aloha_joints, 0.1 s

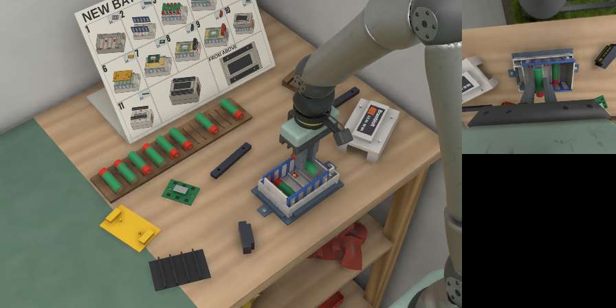R joints 11 25 3 121 -2 34 -8, 460 -63 82, 0 0 -100, -1 100 0, 17. Torso joints 525. Base. Camera -104 582 1065, 51 -41 -75, -63 -78 0
[0.189, 0.436, 0.045, 2.120, -0.034, 0.586, -0.133, 0.15, 0.525, 0.000, 0.000, 0.000]

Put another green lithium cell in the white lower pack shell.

[0.183, 0.471, 0.040, 2.115, -0.039, 0.567, -0.127, 0.12, 0.525, 0.000, 0.000, 0.000]
